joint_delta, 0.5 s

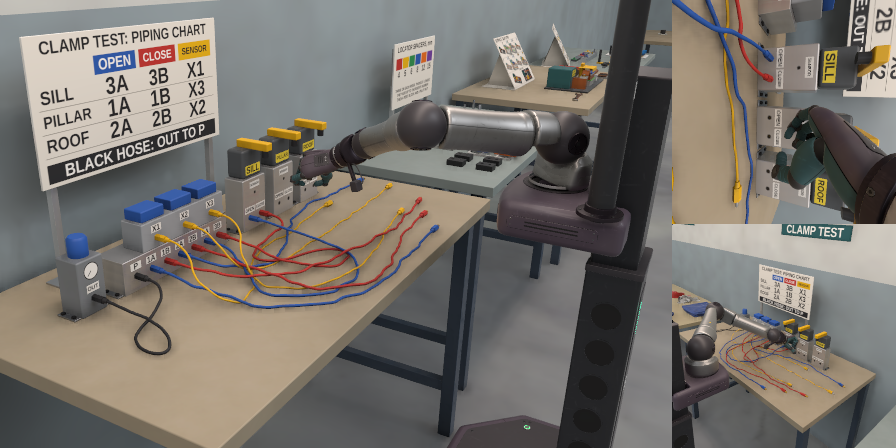R joints -50 82 -71 97 -31 -40 39, 701 11 91, 50 -51 -70, 76 65 7, 12, tips 17 28 107, 17 66 108, 6 43 74, -10 40 66, -21 39 59. Torso joints 744. Base. Camera -214 1517 671, 45 -82 -37, -87 -49 2

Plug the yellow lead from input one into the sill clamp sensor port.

R549413613432359826624501t500500500i499500500m500500500r500500500l500500500 B500500500
